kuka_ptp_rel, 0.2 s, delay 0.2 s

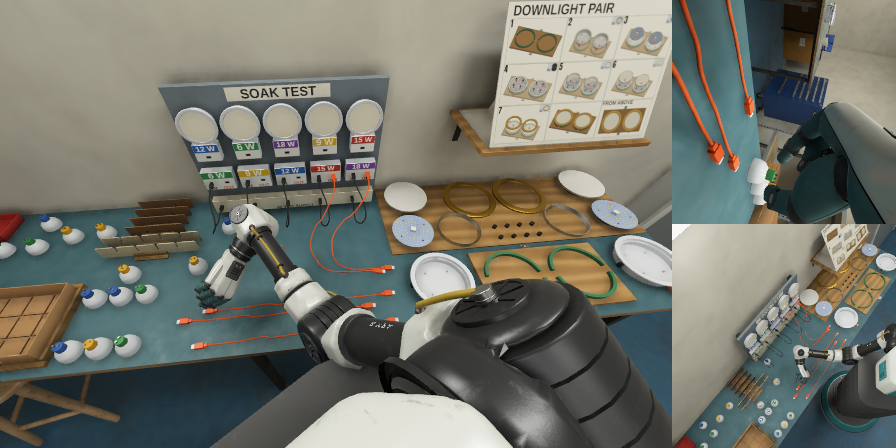R joints 28 -8 73 59 -104 -153, 489 37 84, 40 73 -56, -87 49 1, 13, tips 15 27 124, 15 66 126, 7 43 74, -10 40 66, -22 39 59. Torso joints 438. Base. Head -36 50. Camera 55 -47 717, 52 -38 -77, -59 -81 0

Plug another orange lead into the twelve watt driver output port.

PTP_REL {A1 0.05, A2 0.00, A3 -0.28, A4 -0.05, A5 0.12, A6 -0.18}
